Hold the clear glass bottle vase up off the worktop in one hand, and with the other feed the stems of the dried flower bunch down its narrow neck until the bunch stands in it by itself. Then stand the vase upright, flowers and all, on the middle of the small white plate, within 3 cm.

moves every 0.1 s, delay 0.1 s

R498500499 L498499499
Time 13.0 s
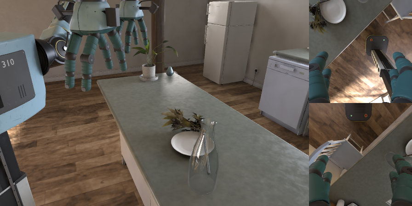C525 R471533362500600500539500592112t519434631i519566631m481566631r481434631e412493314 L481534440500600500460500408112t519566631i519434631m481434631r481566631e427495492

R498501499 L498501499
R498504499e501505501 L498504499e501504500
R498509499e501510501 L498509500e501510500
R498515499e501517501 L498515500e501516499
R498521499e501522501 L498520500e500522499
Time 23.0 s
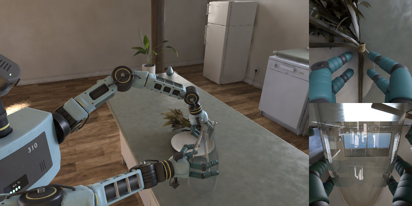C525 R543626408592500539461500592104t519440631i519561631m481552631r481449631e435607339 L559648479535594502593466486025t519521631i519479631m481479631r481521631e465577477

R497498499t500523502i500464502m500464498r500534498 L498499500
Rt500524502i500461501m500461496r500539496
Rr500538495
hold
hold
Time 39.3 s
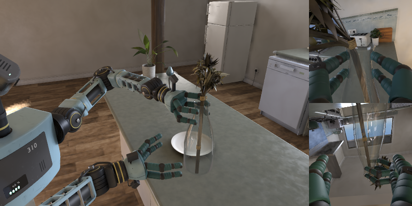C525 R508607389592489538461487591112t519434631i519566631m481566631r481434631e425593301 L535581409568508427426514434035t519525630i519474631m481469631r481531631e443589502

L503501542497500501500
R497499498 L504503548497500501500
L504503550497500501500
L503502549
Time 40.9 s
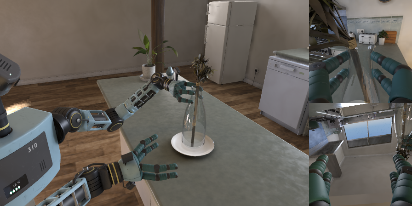C525 R505607388592488538461487591112t519434631i519566631m481566631r481434631e424593299 L542592467566502425425503434035t518525630i519474631m481469631r481531631e445637494

L499513507
L498508502
L498504500
hold
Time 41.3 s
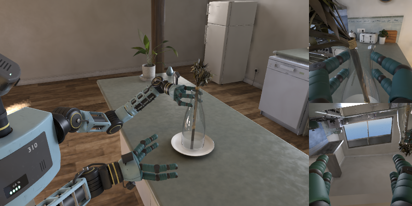C525 R505607388592488538461487591112t519434631i519566631m481566631r481434631e424593299 L543598471566501425425502434035t518525630i519474631m481469631r481531631e445639494

hold
hold
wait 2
R499500501
R500500501
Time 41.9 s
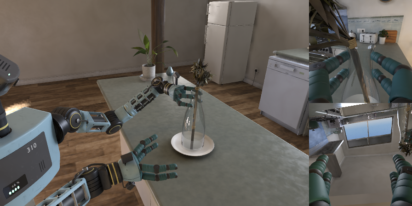C525 R505607388592488538461487591112t519434631i519566631m481566631r481434631e424593300 L543598471566501425425502434035t519525630i519474631m481469631r481531631e445639493

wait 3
Lt500486496i500523492m500523493r500477494
Lt500496499i500507498m500507499r500493499
Lt500501500i500499500m500499500r500501500
Lt500503500i500497500m500497500r500503500
Lt500506500i500494500m500495500r500505500
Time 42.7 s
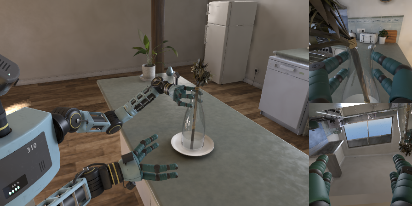C525 R505607388592488538461487591112t519434631i519566631m481566631r481434631e425593300 L543598471566501425425502434039t519527630i519472631m481468631r481533631e445639493

Lt500516500i500484500m500487500r500513500
Li500487500r500514499
Lt500508500m500495500r500507500
R498499499 L498499499i500497500r500499500
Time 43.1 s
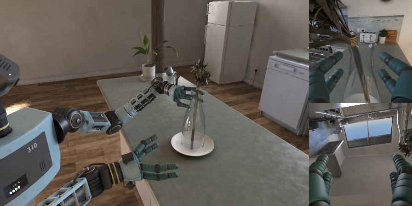C525 R506607388592488538461487591112t519434631i519566631m481566631r481434631e425593300 L543598472566501425425502434066t519542631i519459631m481457631r481545631e445639493

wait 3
Lr500499500
hold
L497499500
L494499503
